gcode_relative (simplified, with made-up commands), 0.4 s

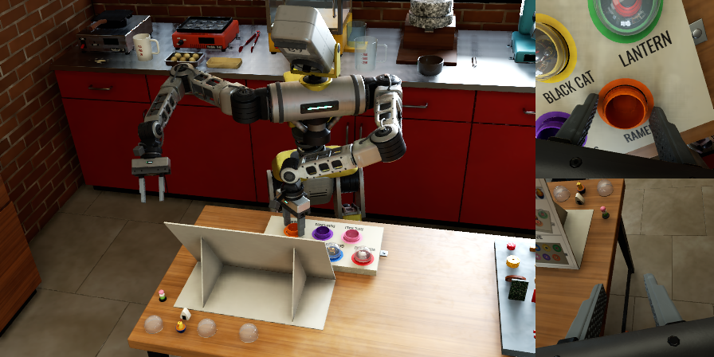R 229 -535 1008, 67 -5 -75, -7 -100 1, 44. L 278 -114 878, 0 0 -100, -86 -50 0, 60. Base. Camera 1750 -257 2034, -83 4 -55, 9 99 -7

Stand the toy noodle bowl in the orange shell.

T2 G91 G1 X1.0 Y7.4 Z48.6
